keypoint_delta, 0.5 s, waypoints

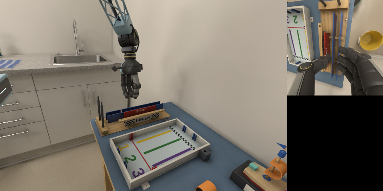R -38 310 684, 12 97 -23, -47 26 84, 15, tips 0 -23 176, 30 16 178, 0 16 178, -30 16 178. Camera 1217, 3 42 91, 100 -6 0

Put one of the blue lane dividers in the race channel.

R500533500496503509504498494t500506498i500496499m500496499r500496499
